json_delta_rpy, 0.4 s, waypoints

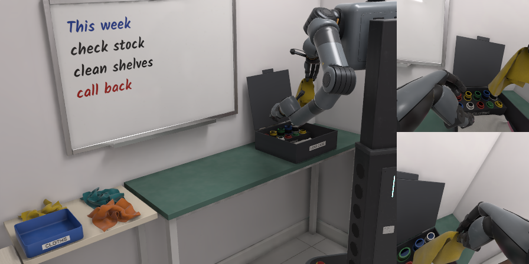R 449 92 368, 21 4 -98, 80 -59 15, 0, tips 16 37 123, 24 52 125, 6 50 126, -13 48 121. L 311 250 218, 51 -55 -67, -80 -58 -13, 52, tips 16 -12 124, 27 -81 125, 6 -81 125, -16 -82 121. Base. Camera -1426 887 740, 95 -12 -30, -14 -99 -5

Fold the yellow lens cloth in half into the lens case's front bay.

{"right": {"position": {"x": 12.5, "y": 0.0, "z": -9.2}, "rotation": {"roll": 2.4, "pitch": -1.5, "yaw": -11.7}, "thumb": {"thumb_x": 6.0, "thumb_y": 34.9, "thumb_z": -18.0}, "index": {"index_x": -2.0, "index_y": -21.8, "index_z": -11.1}, "middle": {"middle_x": 0.0, "middle_y": -13.1, "middle_z": -7.1}, "ring": {"ring_x": -0.5, "ring_y": 0.5, "ring_z": 0.0}}, "left": {"position": {"x": 28.0, "y": -14.9, "z": 1.8}, "rotation": {"roll": -0.8, "pitch": 0.5, "yaw": 7.0}, "index": {"index_x": 0.1, "index_y": 0.2, "index_z": 0.0}, "middle": {"middle_x": 0.0, "middle_y": 0.1, "middle_z": 0.0}, "ring": {"ring_x": -0.4, "ring_y": -0.1, "ring_z": -0.2}}}
